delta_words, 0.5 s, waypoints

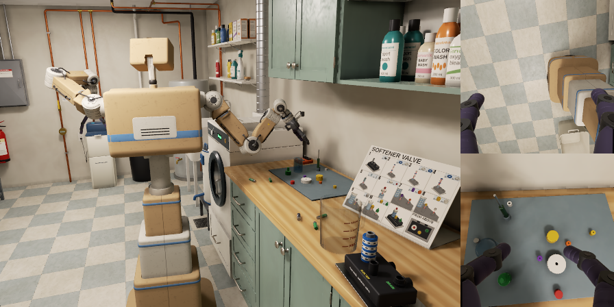R 385 420 1803, 58 81 12, 20 0 -98, 65, tips 0 -41 146, 0 40 147. L -787 366 1945, 0 100 0, 99 0 16, 126, tips 0 75 146, 0 -74 147. Base. Camera 642, -1 26 97, 100 2 0

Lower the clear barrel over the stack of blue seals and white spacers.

R left 1 tipaway 0 open 1t500500500i500500500 L left 1 tipaway 0 B519529573
